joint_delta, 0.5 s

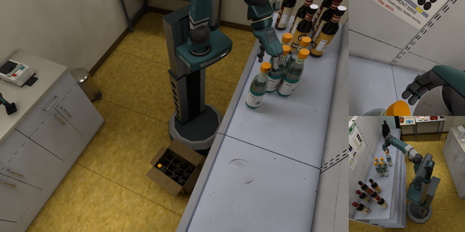R joints 9 1 83 58 0, 564 -69 1506, 0 0 -100, 99 -16 0, 48, tips 15 15 125, 21 78 125, 4 78 125. Torso joints 820. Base. Camera 900 -599 2104, -49 21 -85, 53 84 -10

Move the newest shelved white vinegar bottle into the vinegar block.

R501498514489500479t500513500i500488500m500488500 B500500500
